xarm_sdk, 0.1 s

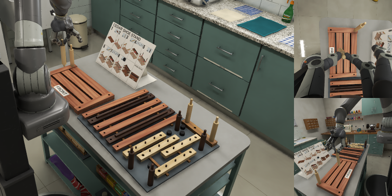R 446 473 307, 11 29 -95, 99 -6 10, 5, tips 0 -16 175, 30 95 176, 0 13 177, -30 95 176. Base. Camera -329 -988 1131, 57 57 -59, 74 -67 8
arm.set_servo_cartesian([445.8, 472.7, 307.2, 173.9, -17.0, 88.5])
arm.set_gripper_position(29)
arm.move_thumb(0.0, -15.8, 174.8)
arm.move_index(30.3, 94.6, 176.3)
arm.move_middle(0.0, 12.7, 176.9)
arm.move_ring(-30.3, 94.8, 176.1)
base.move(0.0, 0.0, 0.0)

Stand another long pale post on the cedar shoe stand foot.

arm.set_servo_cartesian([426.2, 522.0, 302.9, 173.8, -17.2, 92.0])
arm.set_gripper_position(0)
arm.move_thumb(0.0, 4.6, 165.2)
arm.move_index(30.3, 95.4, 176.4)
arm.move_middle(0.0, -19.1, 159.2)
arm.move_ring(-30.3, 95.3, 175.9)
